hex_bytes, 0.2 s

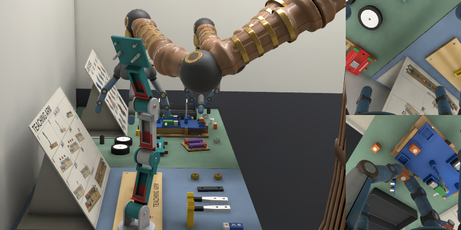R 121 538 2142, 0 100 0, -100 0 6, 12, tips 0 -15 178, 123 0 175, 0 16 178, -117 0 177. L -117 480 1781, -5 100 -2, 100 5 2, 195, tips 0 110 179, 110 0 179, 0 -110 179, -110 0 179. Base. Camera 652, 1 27 96, 100 -2 0

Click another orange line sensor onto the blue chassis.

8167FF9218087FF74EFFF800800800800800800800800800800800800800800800800800800000800800800800800800800800800800800800800800800
